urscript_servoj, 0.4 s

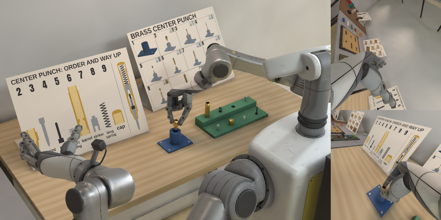R joints 60 45 -42 101 -107 67 -142, 590 -16 93, -18 33 -93, 88 47 0, 4, tips 16 35 134, 17 63 135, 7 48 68, -11 46 60. L joints -16 54 73 137 -115 67 -64, 398 493 362, 91 -40 7, -41 -90 13, 104, tips 9 10 133, 25 -112 135, 6 -113 135, -11 -113 131. Torso joints 640. Base. Camera -581 886 1072, 68 -50 -54, -60 -80 -1
servoj([1.0479, 0.7915, -0.7416, 1.7603, -1.8646, 1.1734, -2.4779]) # right
rq_move(245) # right
set_thumb([0.016, 0.035, 0.134]) # right
set_index([0.017, 0.063, 0.135]) # right
set_middle([0.007, 0.048, 0.068]) # right
set_ring([-0.011, 0.046, 0.060]) # right
servoj([-0.2810, 0.9395, 1.2706, 2.3973, -2.0081, 1.1610, -1.1114]) # left
rq_move(0) # left
set_thumb([0.009, 0.010, 0.133]) # left
set_index([0.025, -0.112, 0.135]) # left
set_middle([0.006, -0.113, 0.135]) # left
set_ring([-0.011, -0.113, 0.131]) # left
set_torso([0.640])
set_base([0.000, 0.000, 0.0000])

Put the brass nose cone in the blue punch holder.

servoj([1.0070, 0.7761, -0.7418, 1.7572, -1.8974, 1.1551, -2.4936]) # right
rq_move(255) # right
set_thumb([0.017, 0.052, 0.128]) # right
set_index([0.020, 0.046, 0.129]) # right
set_ring([-0.011, 0.045, 0.061]) # right
set_base([0.000, 0.000, 0.0001])
